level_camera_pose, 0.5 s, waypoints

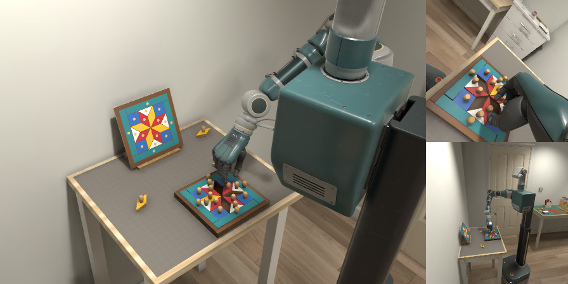R 79 852 959, 1 100 2, -69 2 -72, 16, tips 15 25 125, 15 68 125, 6 43 74, -10 41 64, -22 40 58. Camera 923, 2 61 80, 100 -3 0
R520713490501600502431502428016t500500500i500500500m500500500r500500500l500500500

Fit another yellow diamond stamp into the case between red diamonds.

R514716524500600500414500450016r500500501l500499502
